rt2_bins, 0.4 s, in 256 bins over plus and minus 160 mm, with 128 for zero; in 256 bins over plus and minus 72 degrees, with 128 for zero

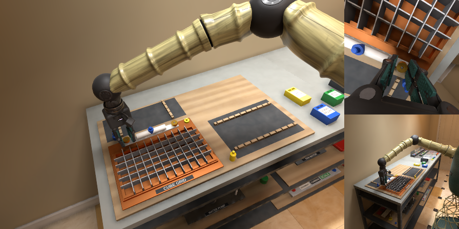R 868 23 913, 0 0 -100, 22 98 0, 30. Base. Camera 340 217 1490, 57 -47 -68, -69 -71 -9

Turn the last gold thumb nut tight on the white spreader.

0 128 128 128 128 128 130 213 128 128 128
